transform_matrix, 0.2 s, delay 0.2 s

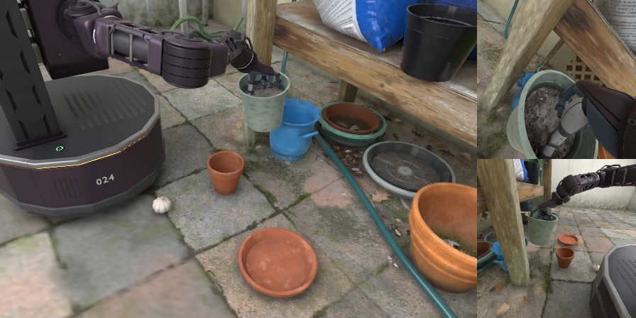R 490 -289 314, 14 0 -99, 99 1 14, 63, tips 2 -12 100, 16 27 70, 3 102 102, -7 25 65, -15 29 52. Camera -112 -1025 789, 46 64 -62, 83 -56 4
matrix: -0.006 0.990 0.139 0.490 1.000 0.006 -0.004 -0.289 -0.005 0.139 -0.990 0.314; gripper: 0.063; thumb: 0.002 -0.012 0.100; index: 0.016 0.027 0.070; middle: 0.003 0.102 0.102; ring: -0.007 0.025 0.065; little: -0.015 0.029 0.052

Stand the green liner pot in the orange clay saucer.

matrix: 0.200 0.975 0.096 0.455 0.980 -0.199 -0.019 -0.354 0.001 0.098 -0.995 0.290; gripper: 0.081; thumb: 0.002 -0.028 0.091; middle: 0.003 0.120 0.092; little: -0.015 0.028 0.053
